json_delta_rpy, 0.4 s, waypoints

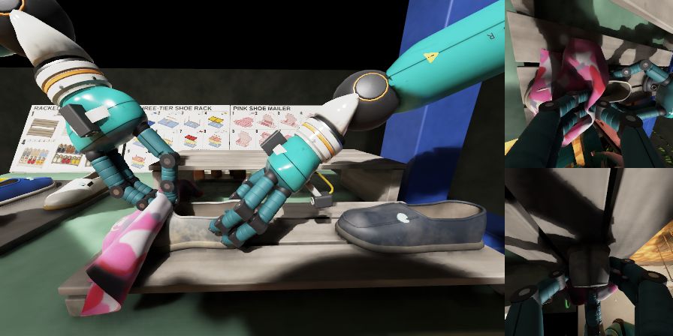R 424 35 68, -3 74 -67, -100 -3 1, 47, tips 0 -32 145, 12 34 147, -12 31 146. L 420 122 101, 3 -49 -87, 3 -87 50, 0, tips 0 7 146, 12 -4 147, -12 -3 147. Base. Head 0 15. Camera 189 0 203, 97 0 -26, 0 -100 0

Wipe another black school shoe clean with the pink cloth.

{"right": {"position": {"x": -0.3, "y": 1.2, "z": -0.1}, "rotation": {"roll": 0.1, "pitch": 0.0, "yaw": 0.1}, "grip": 0.26, "thumb": {"thumb_x": 0.0, "thumb_y": 25.1, "thumb_z": -7.9}, "index": {"index_x": 0.0, "index_y": -20.9, "index_z": -4.9}, "middle": {"middle_x": 0.0, "middle_y": -19.8, "middle_z": -5.0}}, "left": {"position": {"x": -5.2, "y": 39.3, "z": -12.7}, "rotation": {"roll": -0.1, "pitch": 0.1, "yaw": 0.0}, "thumb": {"thumb_x": 0.0, "thumb_y": -26.6, "thumb_z": -15.7}, "index": {"index_x": 0.0, "index_y": 19.0, "index_z": -10.3}, "middle": {"middle_x": 0.0, "middle_y": 21.4, "middle_z": -11.5}}, "base": {"forward": 0.0, "left": 0.2, "turn_left": 0.0}}
